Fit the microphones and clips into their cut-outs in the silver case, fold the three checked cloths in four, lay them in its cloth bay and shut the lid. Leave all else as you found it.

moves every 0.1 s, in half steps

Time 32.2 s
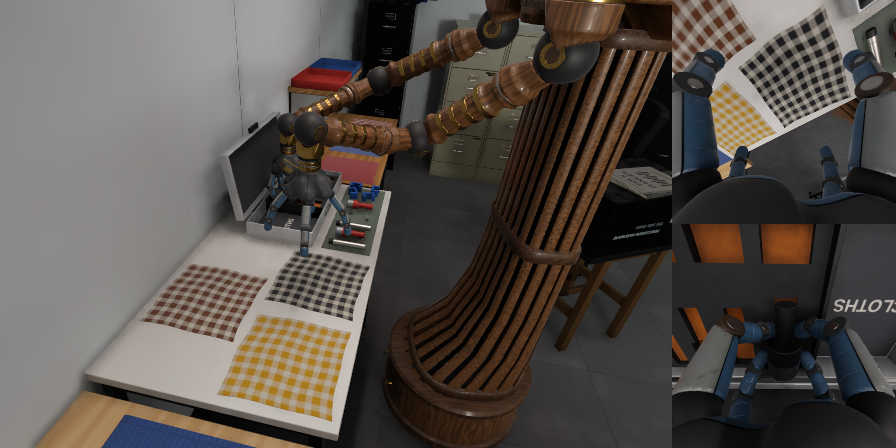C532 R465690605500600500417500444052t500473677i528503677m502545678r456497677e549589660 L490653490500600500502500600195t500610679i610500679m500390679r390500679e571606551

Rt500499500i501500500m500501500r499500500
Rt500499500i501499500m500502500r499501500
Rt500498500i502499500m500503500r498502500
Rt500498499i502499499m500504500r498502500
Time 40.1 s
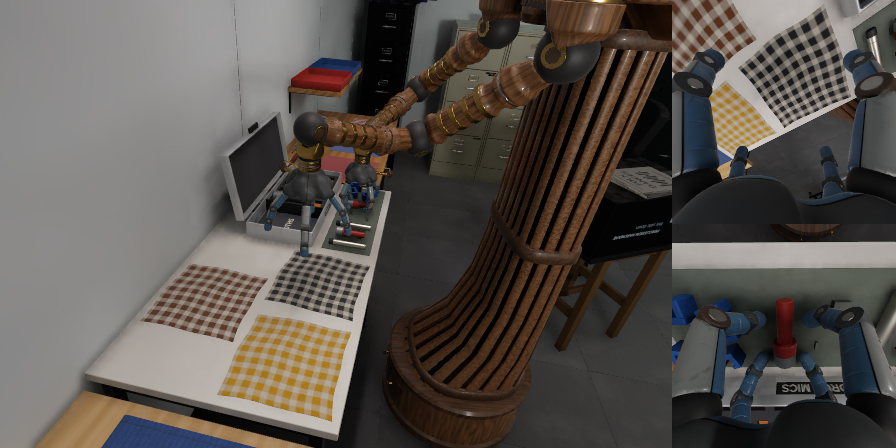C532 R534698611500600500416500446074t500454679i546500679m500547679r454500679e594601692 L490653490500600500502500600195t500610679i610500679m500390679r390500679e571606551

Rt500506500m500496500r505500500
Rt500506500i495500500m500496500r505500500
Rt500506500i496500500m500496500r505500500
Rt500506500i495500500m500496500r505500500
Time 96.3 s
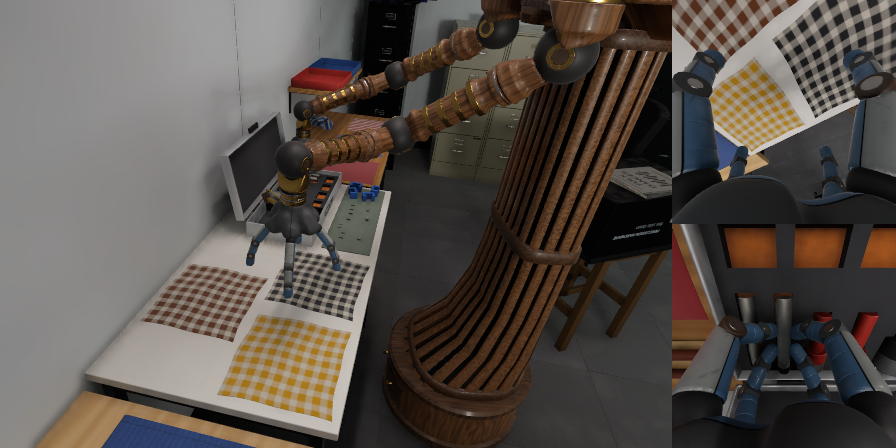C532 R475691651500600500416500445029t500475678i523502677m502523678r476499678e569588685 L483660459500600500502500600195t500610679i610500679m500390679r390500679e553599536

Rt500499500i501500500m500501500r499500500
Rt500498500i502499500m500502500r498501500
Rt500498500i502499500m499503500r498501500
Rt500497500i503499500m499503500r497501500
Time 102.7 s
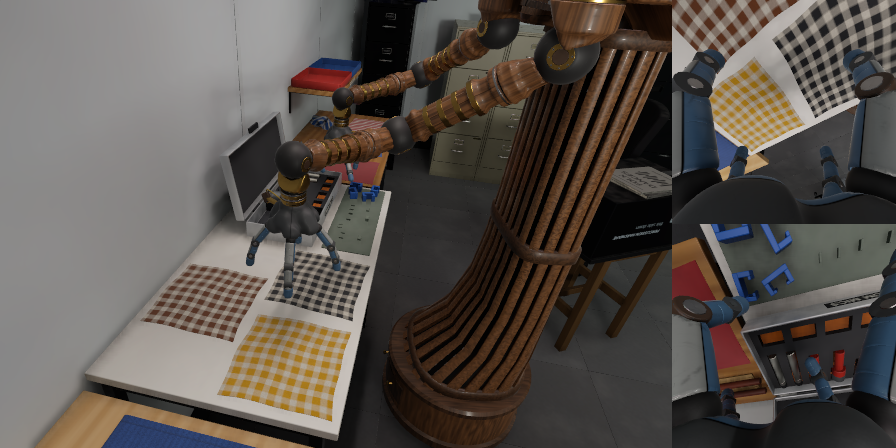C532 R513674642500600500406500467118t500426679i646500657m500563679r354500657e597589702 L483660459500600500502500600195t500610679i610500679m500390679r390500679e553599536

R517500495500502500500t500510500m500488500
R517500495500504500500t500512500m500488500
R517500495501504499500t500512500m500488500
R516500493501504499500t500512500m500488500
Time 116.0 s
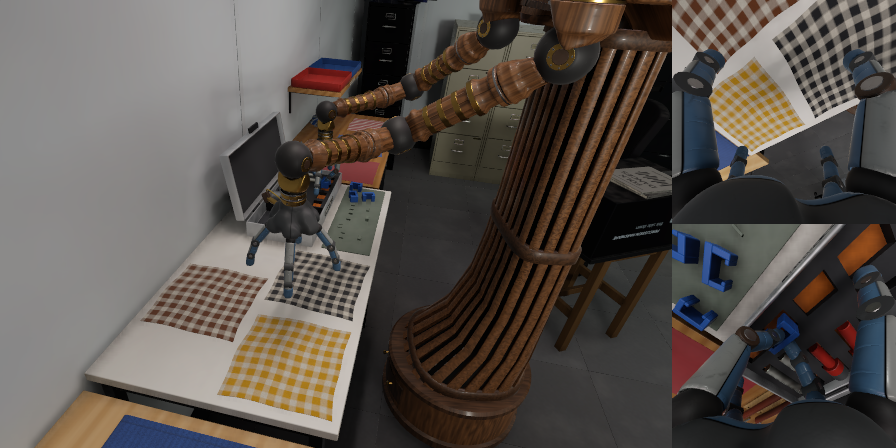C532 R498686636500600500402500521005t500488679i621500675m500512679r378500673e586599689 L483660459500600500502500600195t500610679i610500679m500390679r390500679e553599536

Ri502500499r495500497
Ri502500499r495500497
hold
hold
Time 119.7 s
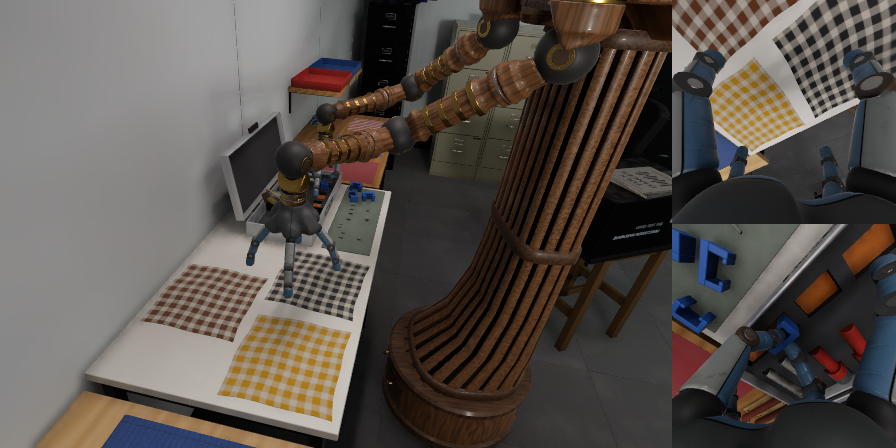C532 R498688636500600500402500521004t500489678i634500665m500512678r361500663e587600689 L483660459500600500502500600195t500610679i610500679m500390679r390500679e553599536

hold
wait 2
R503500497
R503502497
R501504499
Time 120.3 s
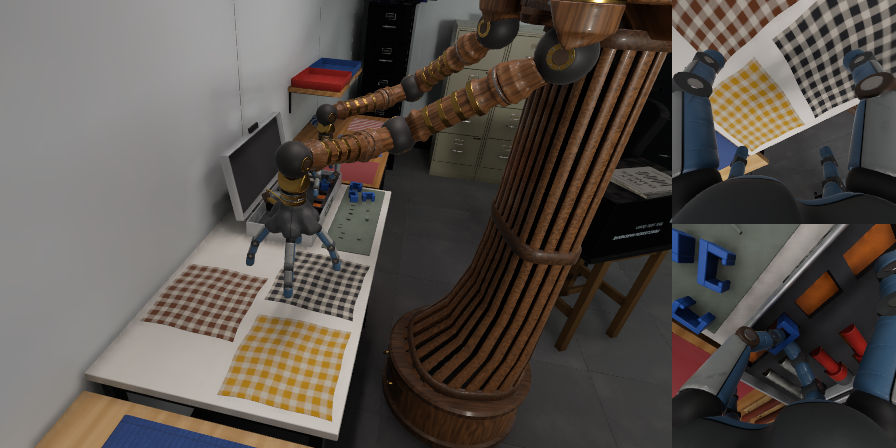C532 R498689636500600500402500521004t500489678i636500664m500512678r361500663e587601688 L483660459500600500502500600195t500610679i610500679m500390679r390500679e553599536

R501504499
R503504497
R503502497
R501500499501500501500
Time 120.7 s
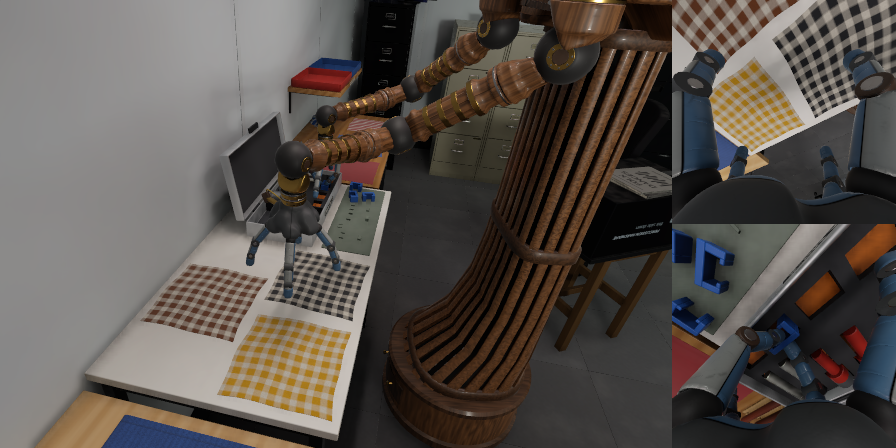C532 R498690636500600500402500521004t500489678i636500664m500512678r361500663e587601688 L483660459500600500502500600195t500610679i610500679m500390679r390500679e553599536

R501500499
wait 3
Rt500510494i502500498m500485491
Rt500501500i499500500m500499500
Rt500499500i499500500m500501500
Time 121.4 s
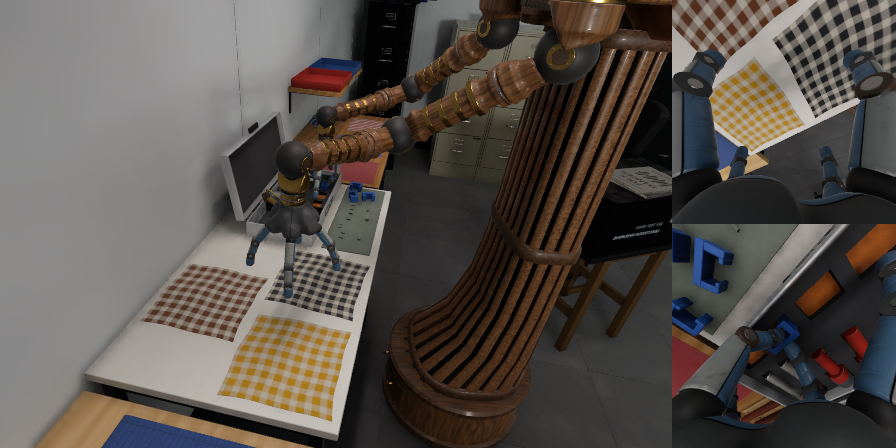C532 R498690636500600500402500521005t500488679i636500663m500513679r361500663e587601688 L483660459500600500502500600195t500610679i610500679m500390679r390500679e553599536

Rt500499500i499500501m500501500
Rt500498499m500502499
Rt500498499m500502499
Rt500495499i504500498m500505499r497500498
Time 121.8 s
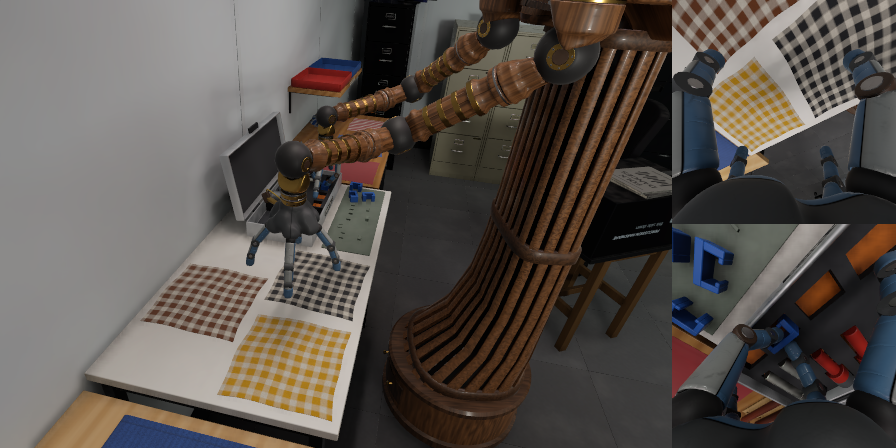C532 R498690636500600500402500521010t500485679i636500664m500515678r361500663e587601688 L483660459500600500502500600195t500610679i610500679m500390679r390500679e553599536

Ri507500496m500505500r495500497
Ri507500496r495500496
Rt500499501i506500496r496500497
hold
hold
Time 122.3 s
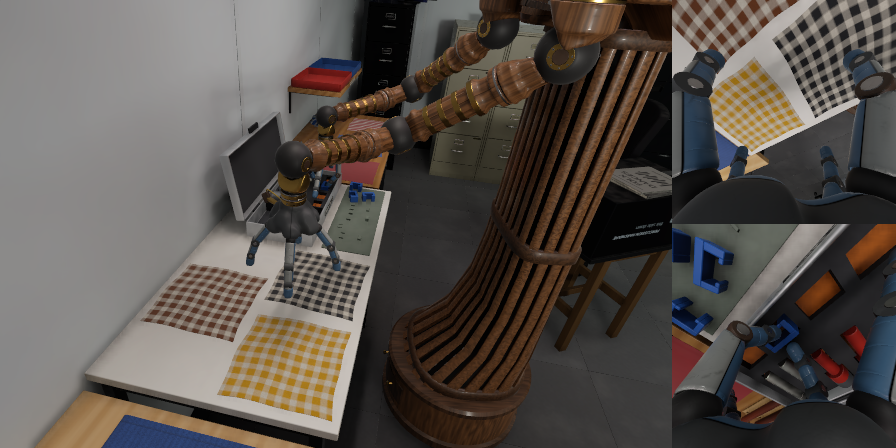C532 R498690636500600500402500521019t500481679i645500658m500520678r354500658e587601688 L483660459500600500502500600195t500610679i610500679m500390679r390500679e553599536

hold
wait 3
R503494497
R503488497e489490502
R501482499
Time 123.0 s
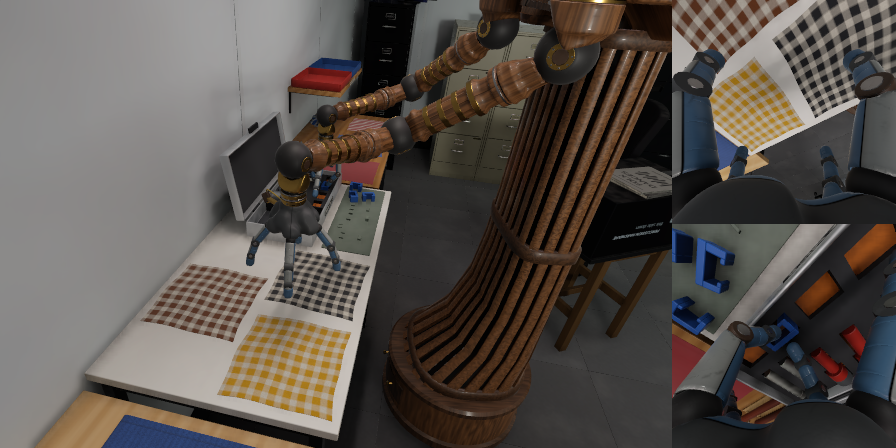C532 R498689636500600501402500521019t500481679i646500658m500520678r354500658e587600689 L483660459500600500502500600195t500610679i610500679m500390679r390500679e553599536

R501476499
R503468497500498500500
R506464497501494499500
R511464498501484499500
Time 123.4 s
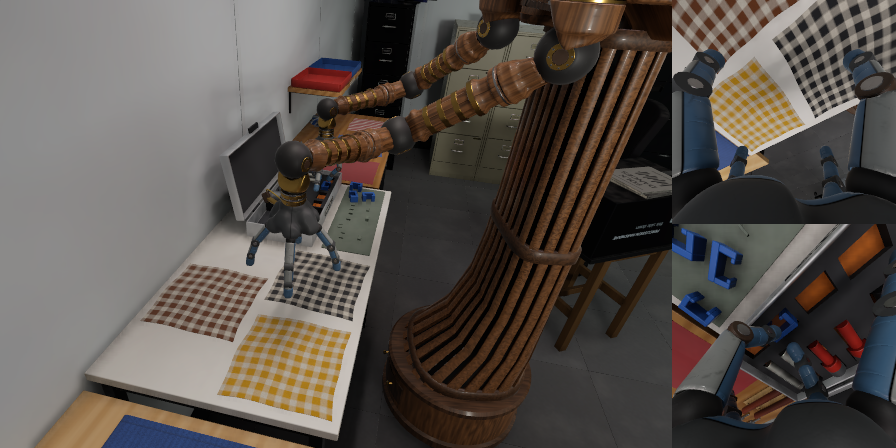C532 R499682636500600501401500517019t500481679i646500658m500520678r354500658e586598690 L483660459500600500502500600195t500610679i610500679m500390679r390500679e553599536

R517468498500470500500
R526474498500464500500
R533480497499464499500e503474521
R534488496499464499500
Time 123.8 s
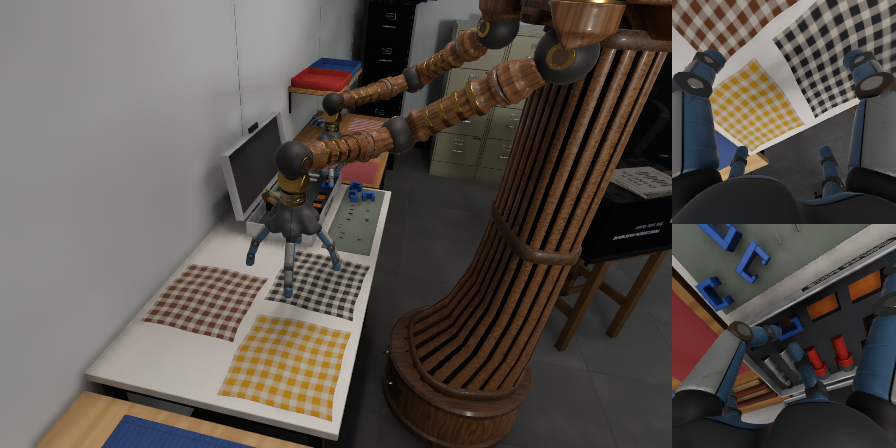C532 R504677636500600500401500490019t500481679i646500658m500520678r354500658e588593695 L483660459500600500502500600195t500610679i610500679m500390679r390500679e553599536

R537494496500464500500
R537496496500464500500
R537496496500464497500
R538498497500464497500
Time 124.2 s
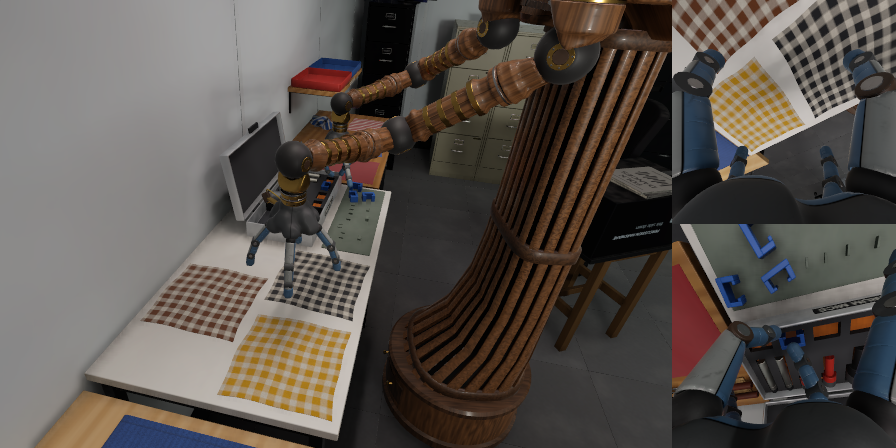C532 R512677635500600501407500462019t500481679i646500658m500520678r354500658e591589700 L483660459500600500502500600195t500610679i610500679m500390679r390500679e553599536

R537498496500464500500
R537498496500464500500e505476517
R538498497500464500500
R538498497500464497500
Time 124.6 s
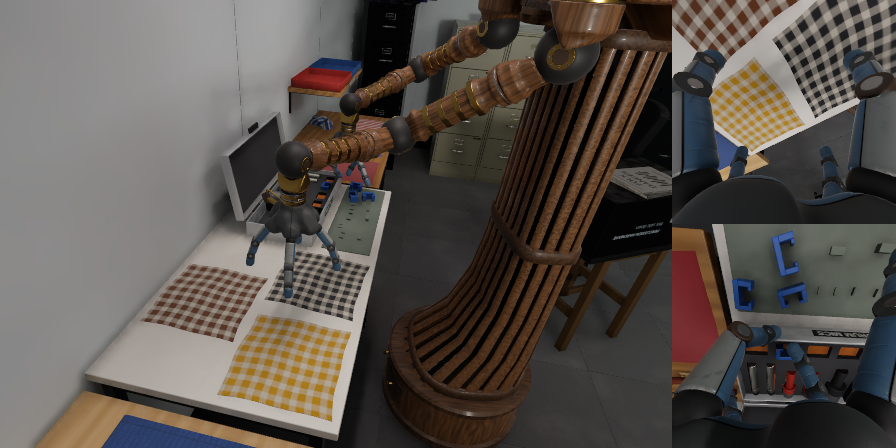C532 R520677635499600501422500438019t500481679i646500658m500520678r354500658e594584704 L483660459500600500502500600195t500610679i610500679m500390679r390500679e553599536

R537498496500464497500
R537498496500464500500
R537498496500464500500
R538498494499464499500
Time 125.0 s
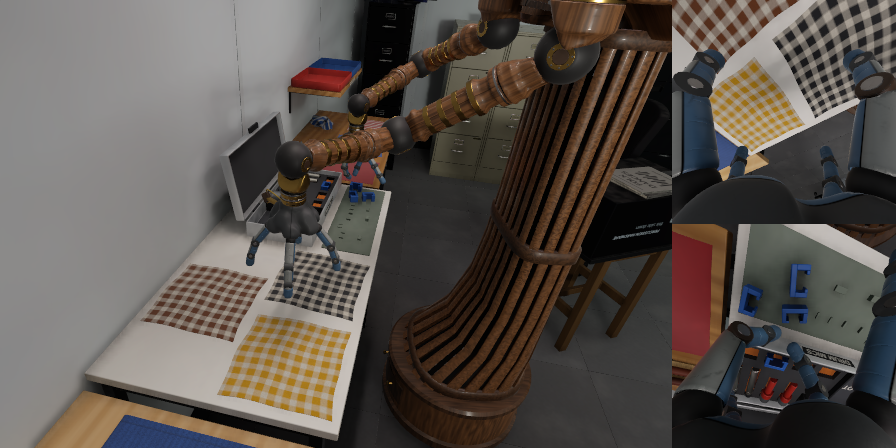C532 R528677634500600500442500418019t500481679i646500658m500520678r354500658e596580707 L483660459500600500502500600195t500610679i610500679m500390679r390500679e553599536

R538498497499464499500
R538498497500464500500
R537498496501464499500
R537498496501464499500
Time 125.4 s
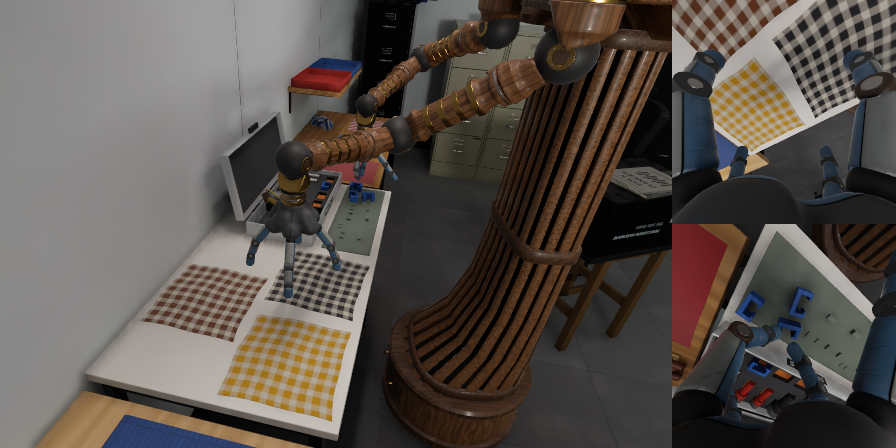C532 R536677634500600501468501405019t500481679i646500658m500520678r354500658e598574710 L483660459500600500502500600195t500610679i610500679m500390679r390500679e553599536

R537500496499464499500
R535504497499464499500e494472508
R534510496500464500500
R528518498500464500500
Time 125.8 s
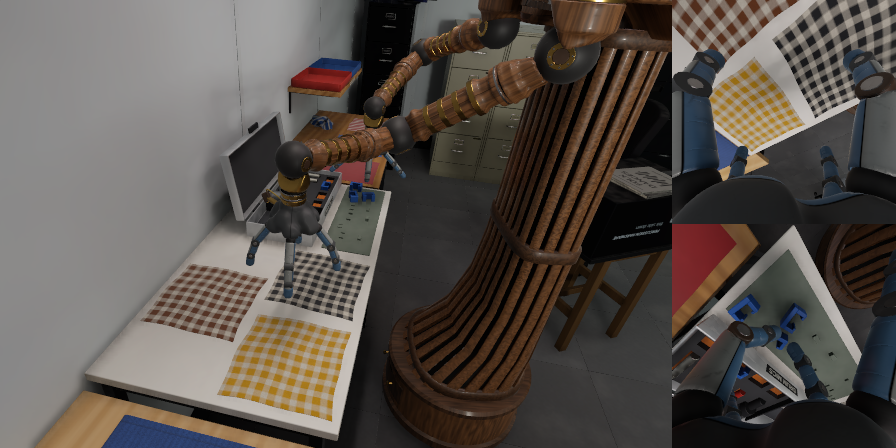C532 R544679633500600500496500400019t500481679i646500658m500520678r354500658e598569712 L483660459500600500502500600195t500610679i610500679m500390679r390500679e553599536

R521524497499466499500
R513526496500478500500
R506522497500490500500
R503516497
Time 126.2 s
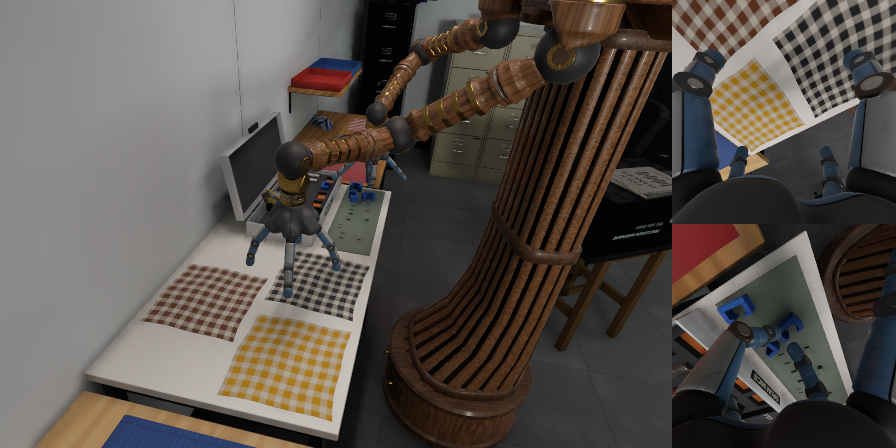C532 R546684633500600500511500401019t500481679i646500658m500520678r354500658e596568712 L483660459500600500502500600195t500610679i610500679m500390679r390500679e553599536

R503510500
hold
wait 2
Rr496500496
Rr510500509
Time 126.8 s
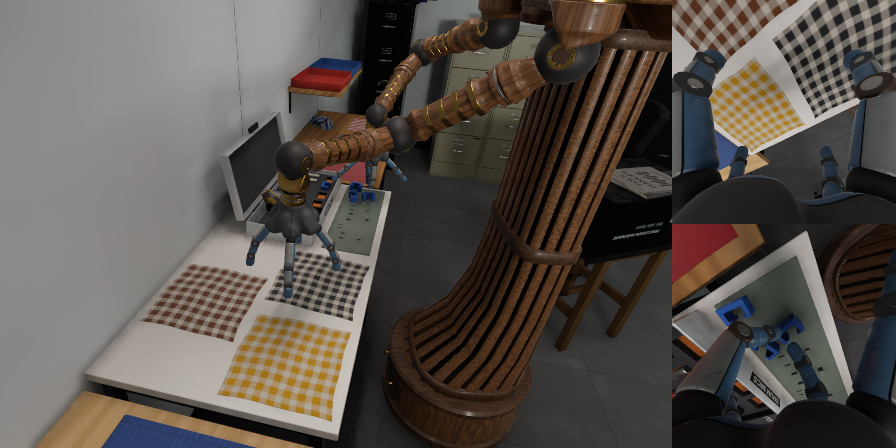C532 R546685633500600500510500401019t500481679i646500658m500520678r353500656e596569712 L483660459500600500502500600195t500610679i610500679m500390679r390500679e553599536

Rr510500509
hold
Rr511500508
Rr510500507
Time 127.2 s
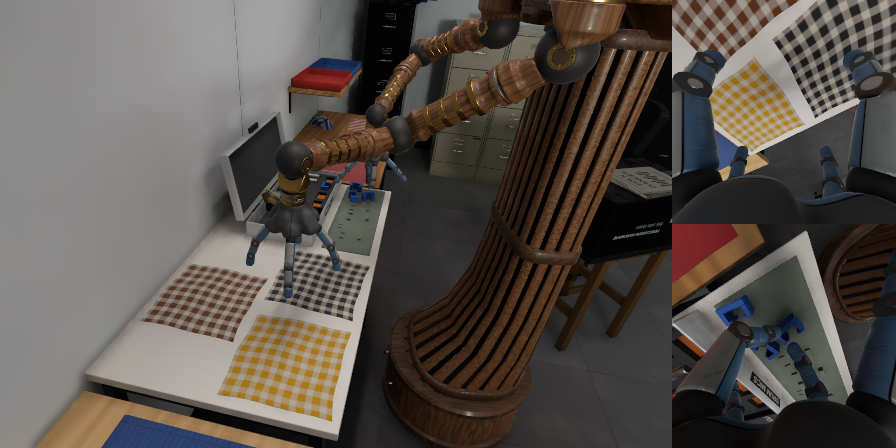C532 R546685633500600500510500401019t500481679i646500658m500520678r367500668e596569712 L483660459500600500502500600195t500610679i610500679m500390679r390500679e553599536

Rr509500506
Rr507500504
Rr505500503
Rr505500502
Rr505500502
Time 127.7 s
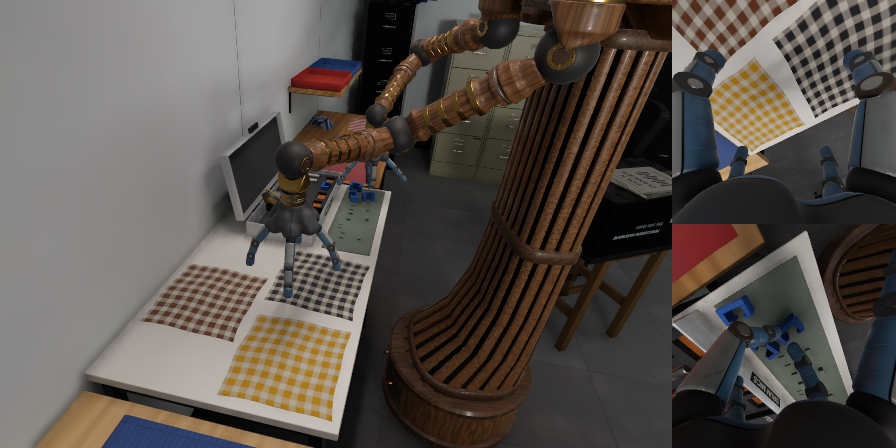C532 R546685633500600500510500401019t500481679i646500658m500520678r378500675e596569712 L483660459500600500502500600195t500610679i610500679m500390679r390500679e553599536

Rr504500502
R503500497r506500503
R503502497r506500502
R500502497r504500501
R500506497r503500501
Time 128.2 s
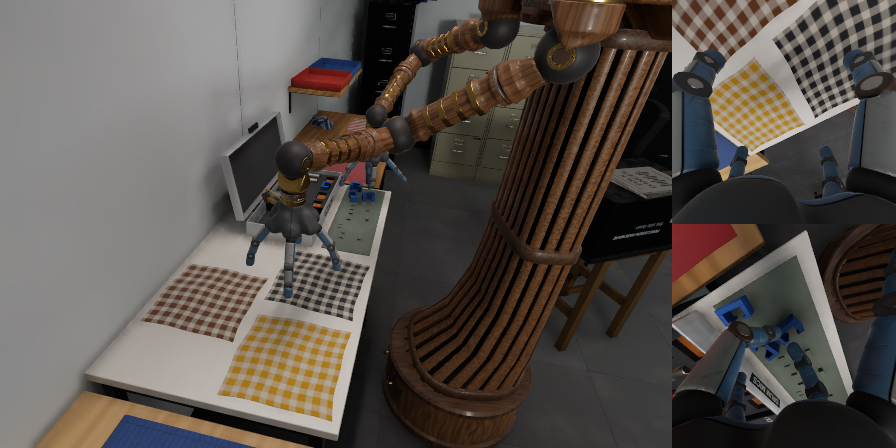C532 R546686633500600500510500401019t500481679i646500658m500520678r385500677e596569712 L483660459500600500502500600195t500610679i610500679m500390679r390500679e553599536

R502510496r505500502
R503512497
R501514499r504500501
R500516497
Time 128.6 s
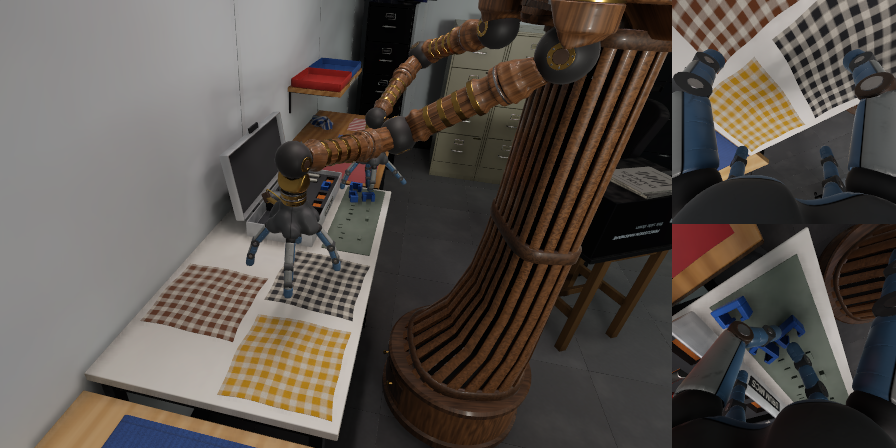C532 R546689633500600500510500401019t500481679i646500658m500520678r390500679e596571711 L483660459500600500502500600195t500610679i610500679m500390679r390500679e553599536

R502516496501500501500
R503514497
R501514499
R501516499
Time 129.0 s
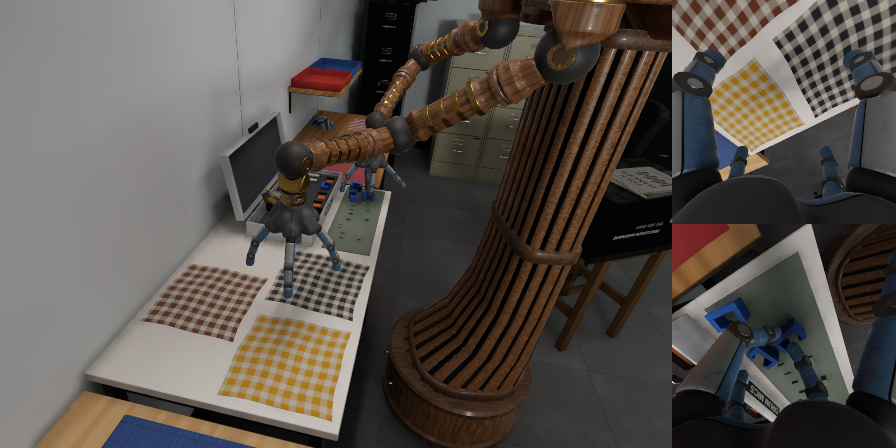C532 R545693633500600500510500401019t500481679i646500658m500520678r390500679e596574710 L483660459500600500502500600195t500610679i610500679m500390679r390500679e553599536

R501516499
R501512499
R501510499
R501506499
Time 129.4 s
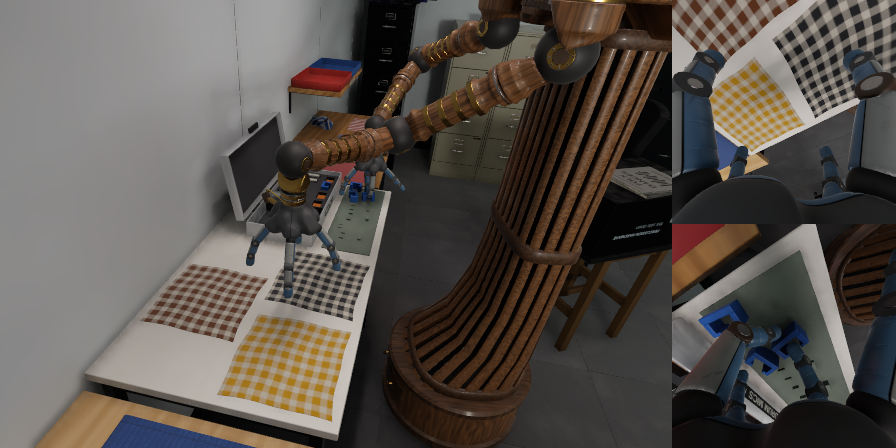C532 R545696633500600500510500401019t500481679i646500658m500520678r390500679e596576709 L483660459500600500502500600195t500610679i610500679m500390679r390500679e553599536

R503504497
hold
hold
hold
Rt500510497m500493498
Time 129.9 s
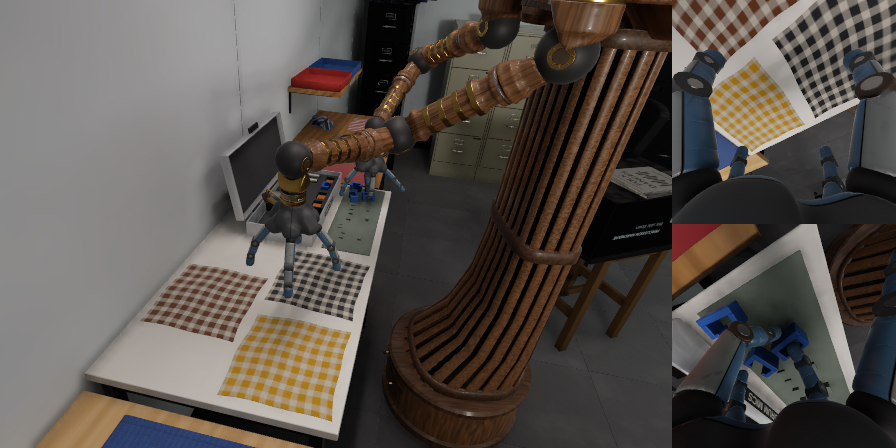C532 R545697632500600500510500401019t500481679i646500658m500520678r390500679e596576708 L483660459500600500502500600195t500610679i610500679m500390679r390500679e553599536

hold
Rt500511497m500493498
Rt500511496m500493498
Rt500509498
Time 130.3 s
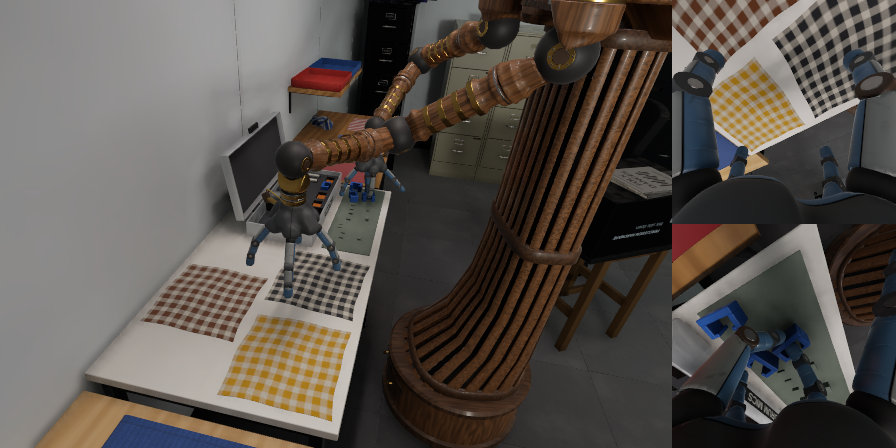C532 R545697632500600500510500401006t500490677i646500658m500516678r390500679e596576709 L483660459500600500502500600195t500610679i610500679m500390679r390500679e553599536

Rt500510497m500492497
Rt500512494
Rt500512494m500491496
Rm500490495
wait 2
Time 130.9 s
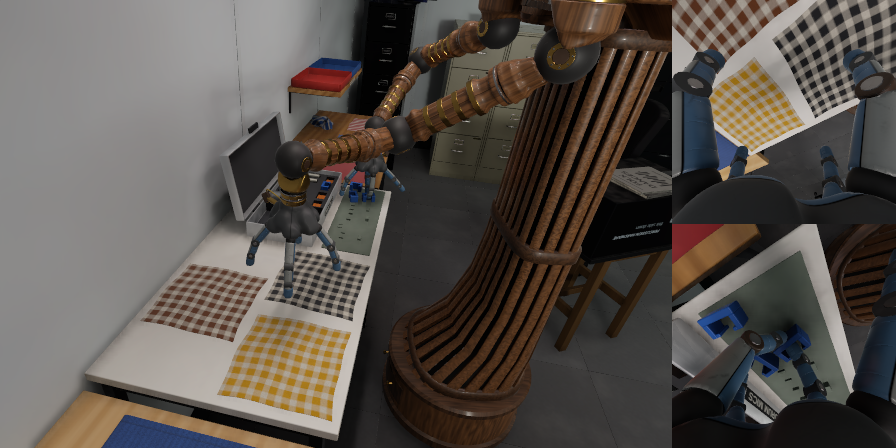C532 R545697633500600500510500401005t500493679i646500658m500517679r390500679e596576709 L483660459500600500502500600195t500610679i610500679m500390679r390500679e553599536

R503496497
R503492497
R501484499
R501476499
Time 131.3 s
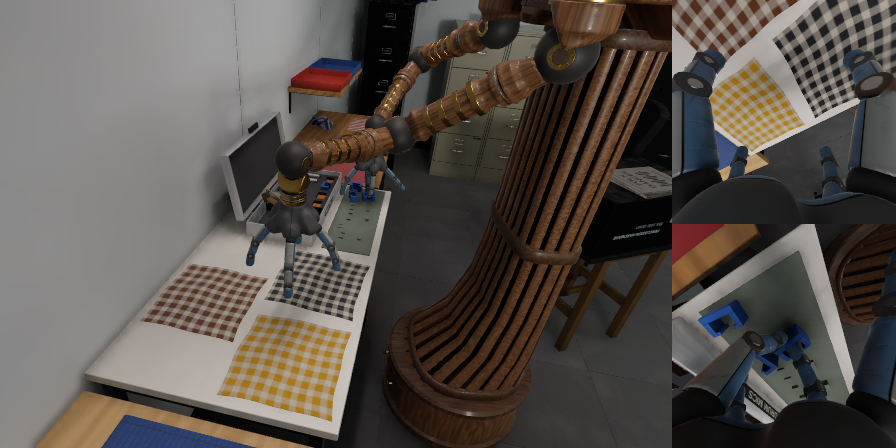C532 R545695632500600500510500401005t500494678i646500658m500518680r390500679e596575709 L483661459500600500502500600195t500610679i610500679m500390679r390500679e553599536

R501470499
R501466499500502500500
R501464499500506500500
R501464499500510500500
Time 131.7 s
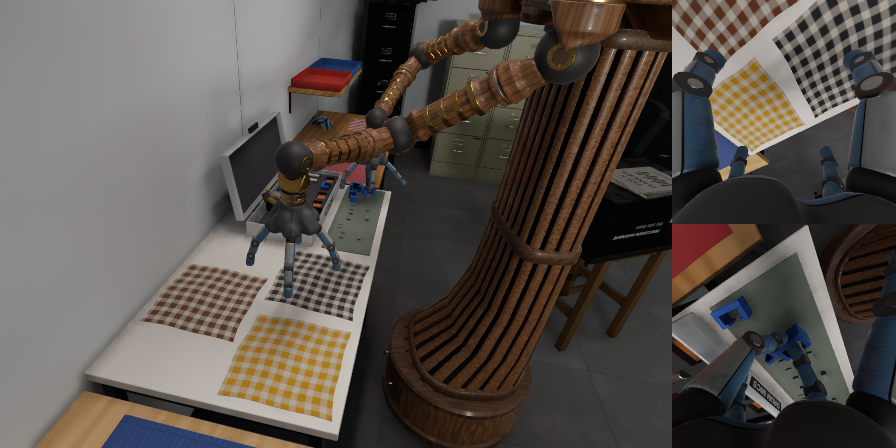C532 R545688633500600500508500400005t500494678i646500658m500518680r390500679e596572711 L483660459500600500502500600195t500610679i610500679m500390679r390500679e553599536

R501466499500520500500
R499466499500530500500
R496466501500536500500
R490468504500536500500
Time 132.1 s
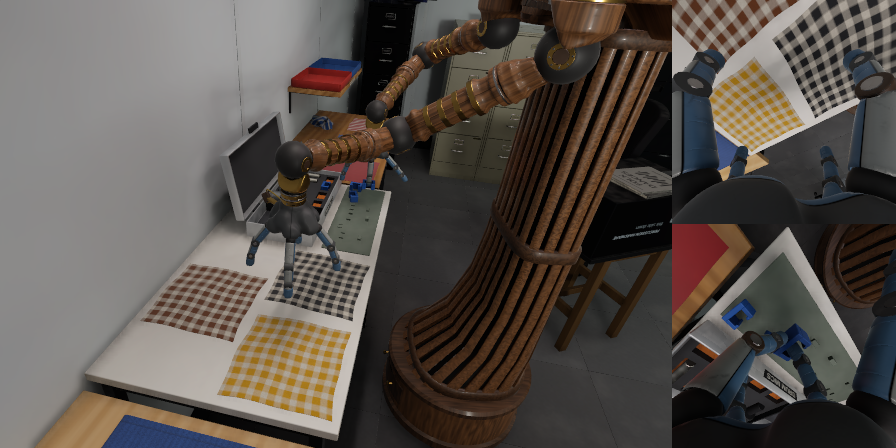C532 R545681633500600500487500401005t500494678i646500658m500518680r390500679e601572712 L483660459500600500502500600195t500610679i610500679m500390679r390500679e553599536

R486474508501536499500
R480480511501536499500
R474486510500534500500
R473492515500534500500
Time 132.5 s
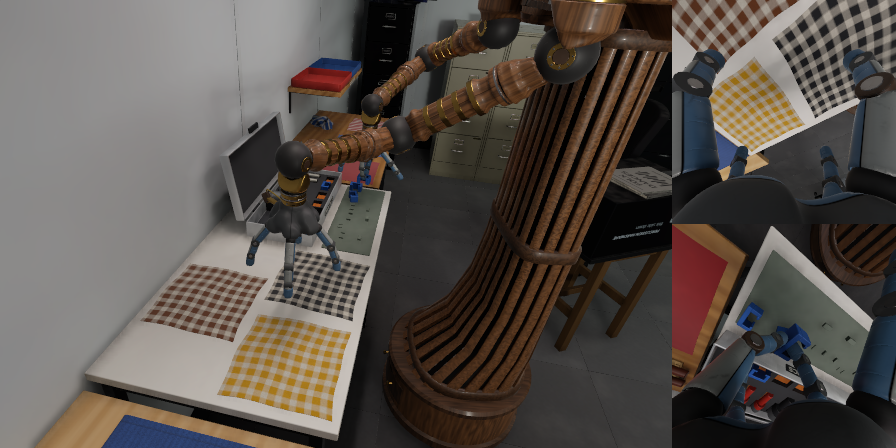C532 R540676635500600500460500408005t500494678i646500658m500518680r390500679e603574712 L483660459500600500502500600195t500610679i610500679m500390679r390500679e553599536

R471496516501536501500
R473496515501536501500
R474498513500536500500
R473498515500536500500
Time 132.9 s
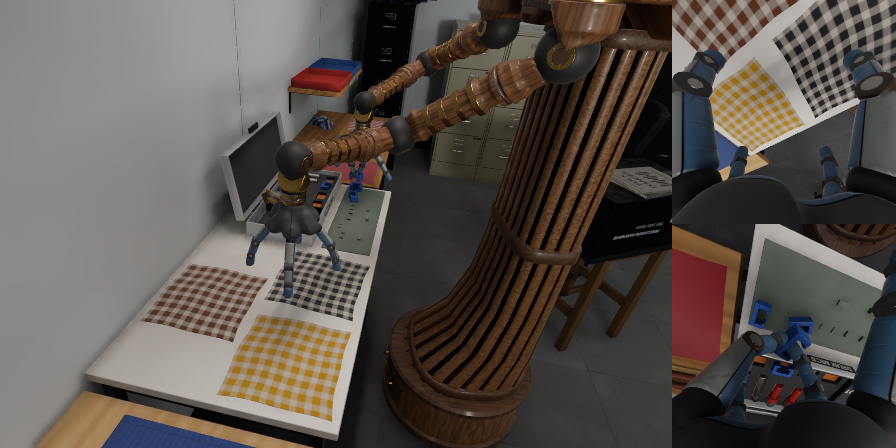C532 R533676639501600500436501423005t500494678i646500658m500518680r390500679e604579710 L483660459500600500502500600195t500610679i610500679m500390679r390500679e553599536

R471498513501536501500
R471498513500534503500
R473498515500534503500
R473498515501536501500
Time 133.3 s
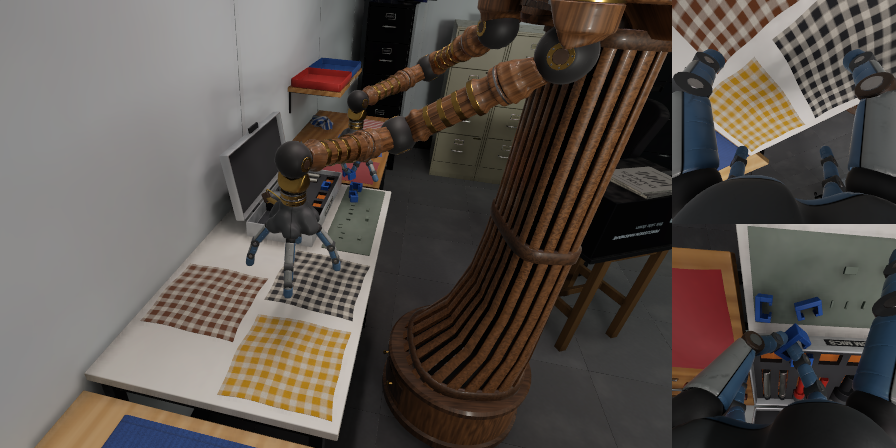C532 R527676643500600500418500443005t500494678i646500658m500518680r390500679e605584708 L483660459500600500502500600195t500610679i610500679m500390679r390500679e553599536

R471498513501536501500e486514488
R473498515500534500500
R473498515501534501500
R473498515501536501500
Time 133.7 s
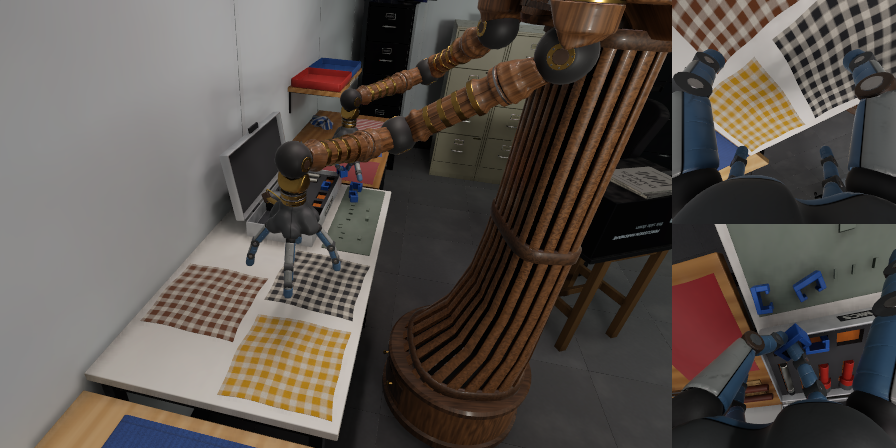C532 R520676647500600500405500468005t500494678i646500658m500518680r390500679e604587706 L483660459500600500502500600195t500610679i610500679m500390679r390500679e553599536

R473498515501536501500
R473498515501536501500
R473500512500536500500
R471502513500536500500
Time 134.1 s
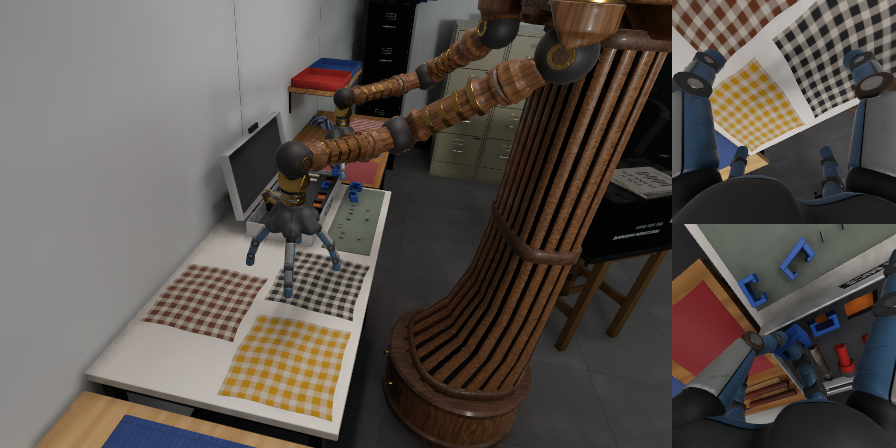C532 R513676650500600500400500496005t500494678i646500658m500518680r390500679e602591703 L483660459500600500502500600195t500610679i610500679m500390679r390500679e553599536

R474508513501534501500
R478516512501532501500e488516484
R483522508500522503500e488512487
R490526504500510503500
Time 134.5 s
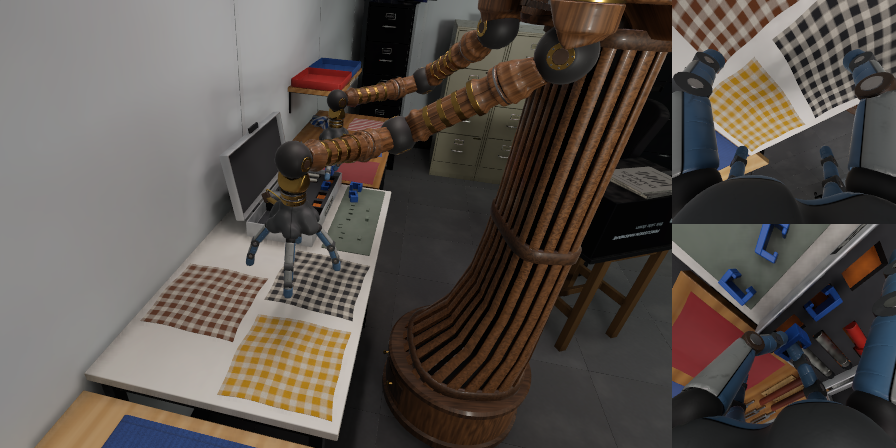C532 R508680653500600500402500519005t500494678i646500658m500519680r390500679e600595700 L483660459500600500502500600195t500610679i610500679m500390679r390500679e553599536

R499524501501504501500
R501520499
R501514499
R501508499
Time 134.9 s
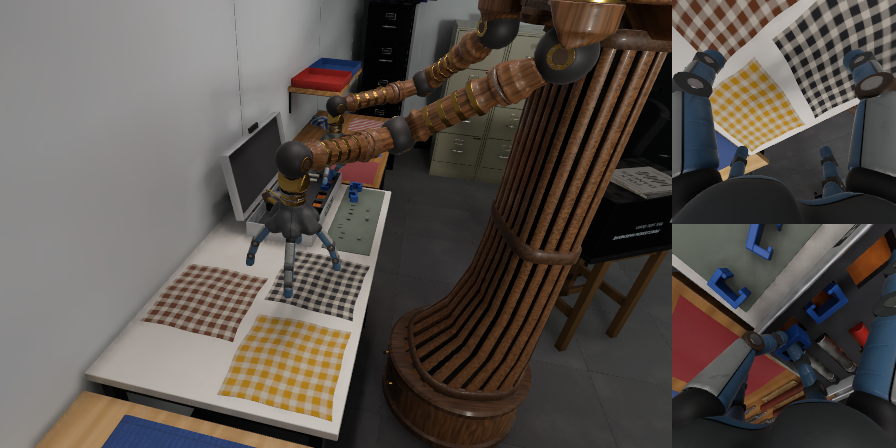C532 R507685654500600500402500521005t500494678i646500658m500519680r390500679e600597698 L483660459500600500502500600195t500610679i610500679m500390679r390500679e553599536

R503504497
R503500497
hold
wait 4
R503498497
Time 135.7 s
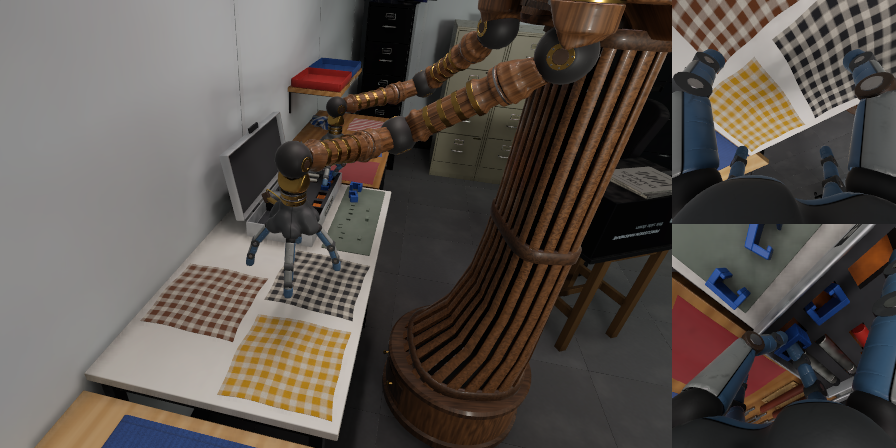C532 R507686653500600500402500521005t500494678i646500658m500519680r390500679e601598698 L483660459500600500502500600195t500610679i610500679m500390679r390500679e553599536

R506498497
R507498496
R506500497
R503502497
